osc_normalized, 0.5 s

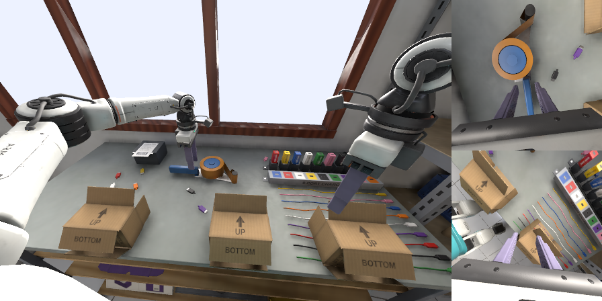R 450 -110 208, 0 0 -100, 88 -47 0, 50. L 555 374 73, 0 0 -100, -94 -35 0, 45. Base. Head 24 34. Camera 151 36 484, 75 34 -57, 41 -91 0

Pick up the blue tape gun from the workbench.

[0.000, 0.000, 0.000, 0.000, 0.000, 0.000, 0.21, 0.001, 0.002, -0.249, 0.000, 0.000, 0.000, 0.30, 0.000, 0.000, 0.000, 0.000, 0.000]
